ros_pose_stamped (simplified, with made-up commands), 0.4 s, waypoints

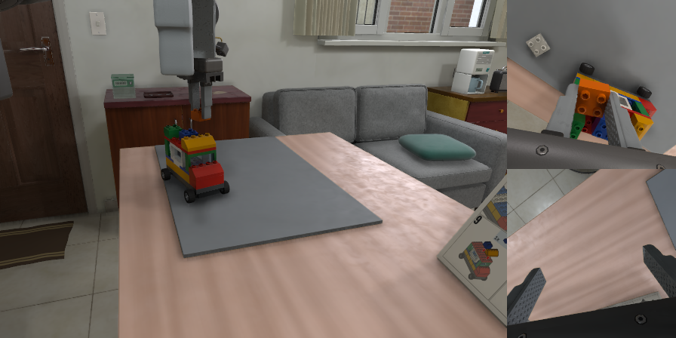R 457 -74 1162, 0 0 -100, 0 100 0, 110. L 379 433 989, 1 0 -100, 71 -70 0, 30. Base. Camera 510 -375 1184, -1 92 -38, 100 2 2
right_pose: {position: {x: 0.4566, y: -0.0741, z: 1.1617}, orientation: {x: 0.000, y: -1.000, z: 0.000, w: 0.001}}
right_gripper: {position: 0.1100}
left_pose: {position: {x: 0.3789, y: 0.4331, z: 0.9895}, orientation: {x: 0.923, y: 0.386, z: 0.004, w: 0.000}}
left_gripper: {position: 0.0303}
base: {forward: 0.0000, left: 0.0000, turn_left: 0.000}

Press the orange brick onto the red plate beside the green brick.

right_pose: {position: {x: 0.4569, y: -0.0741, z: 1.1615}, orientation: {x: 0.000, y: -1.000, z: 0.000, w: 0.000}}
left_pose: {position: {x: 0.3484, y: 0.4137, z: 0.9878}, orientation: {x: 0.954, y: 0.301, z: -0.001, w: -0.001}}
left_gripper: {position: 0.0192}
base: {forward: -0.0001, left: 0.0000, turn_left: 0.000}
